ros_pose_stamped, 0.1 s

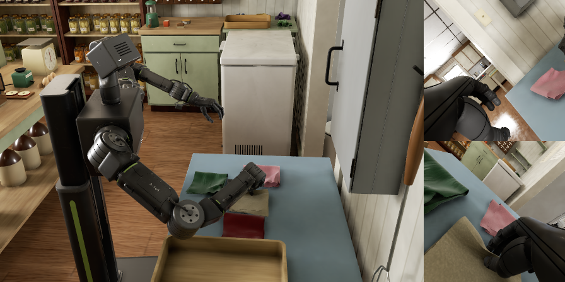R 528 -20 777, 4 17 -98, 21 96 18, 2, tips 13 33 103, 20 47 105, 6 48 104, -8 35 48, -18 35 43. L 406 319 926, 47 -17 -87, -82 28 -50, 34, tips 12 -16 104, 20 -62 106, 5 -63 105, -8 -34 55, -18 -33 50. Base. Camera 379 -1286 1675, 0 88 -47, 100 -2 -3
right_pose: {position: {x: 0.5282, y: -0.0200, z: 0.7766}, orientation: {x: 0.105, y: 0.991, z: 0.088, w: 0.009}}
right_gripper: {position: 0.0018}
right_thumb: {thumb_x: 0.0132, thumb_y: 0.0332, thumb_z: 0.1034}
right_index: {index_x: 0.0197, index_y: 0.0469, index_z: 0.1050}
right_middle: {middle_x: 0.0056, middle_y: 0.0483, middle_z: 0.1039}
right_ring: {ring_x: -0.0081, ring_y: 0.0350, ring_z: 0.0480}
right_little: {little_x: -0.0183, little_y: 0.0348, little_z: 0.0431}
left_pose: {position: {x: 0.4064, y: 0.3194, z: 0.9265}, orientation: {x: -0.562, y: 0.785, z: -0.212, w: 0.149}}
left_gripper: {position: 0.0342}
left_thumb: {thumb_x: 0.0121, thumb_y: -0.0159, thumb_z: 0.1045}
left_index: {index_x: 0.0198, index_y: -0.0625, index_z: 0.1055}
left_middle: {middle_x: 0.0055, middle_y: -0.0629, middle_z: 0.1055}
left_ring: {ring_x: -0.0083, ring_y: -0.0341, ring_z: 0.0549}
left_little: {little_x: -0.0183, little_y: -0.0327, little_z: 0.0498}
base: {forward: 0.0000, left: 0.0000, turn_left: 0.000}

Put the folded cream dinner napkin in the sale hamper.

right_pose: {position: {x: 0.5287, y: -0.0204, z: 0.7799}, orientation: {x: 0.105, y: 0.991, z: 0.082, w: 0.011}}
right_gripper: {position: 0.0000}
right_thumb: {thumb_x: 0.0140, thumb_y: 0.0412, thumb_z: 0.1007}
right_index: {index_x: 0.0188, index_y: 0.0419, index_z: 0.1031}
right_middle: {middle_x: 0.0053, middle_y: 0.0452, middle_z: 0.1025}
right_ring: {ring_x: -0.0091, ring_y: 0.0360, ring_z: 0.0470}
right_little: {little_x: -0.0180, little_y: 0.0347, little_z: 0.0430}
left_pose: {position: {x: 0.4065, y: 0.3195, z: 0.9264}, orientation: {x: -0.562, y: 0.785, z: -0.211, w: 0.149}}
left_gripper: {position: 0.0345}
left_thumb: {thumb_x: 0.0122, thumb_y: -0.0156, thumb_z: 0.1045}
left_index: {index_x: 0.0198, index_y: -0.0630, index_z: 0.1055}
left_middle: {middle_x: 0.0055, middle_y: -0.0629, middle_z: 0.1054}
left_ring: {ring_x: -0.0083, ring_y: -0.0342, ring_z: 0.0547}
left_little: {little_x: -0.0174, little_y: -0.0322, little_z: 0.0499}
base: {forward: 0.0000, left: -0.0001, turn_left: 0.000}
